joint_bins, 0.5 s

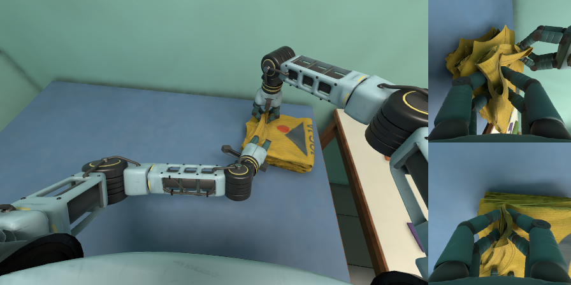R joints 85 18 -98 58 -92 79 -40, 595 -131 87, 4 -5 -100, -15 -99 4, 3, tips 18 -4 130, 19 15 131, -19 16 130, -19 -4 130. L joints 43 13 -86 105 -14 -69 -107, 463 -115 84, 80 -37 -47, 43 -21 88, 1, tips 19 5 131, 19 -12 132, -19 -11 131, -19 10 131. Torso joints 702. Base. Head 6 56. Camera 124 6 590, 55 5 -83, 10 -100 0

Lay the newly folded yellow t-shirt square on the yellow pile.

128 124 128 124 128 128 128 0 128 97 144 128 162 154 128 160 152 128 91 155 128 128 128 128 128 128 128 0 128 128 128 128 128 128 128 128 128 128 128 128 128 128 128 128 128 128
